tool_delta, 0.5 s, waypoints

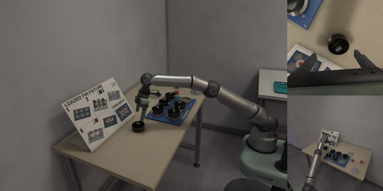R -72 602 1005, -27 96 -6, 26 1 -97, 106. Base. Camera 699, -3 43 90, 100 8 0

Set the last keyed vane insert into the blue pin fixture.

R489514522500499500500 B500500500
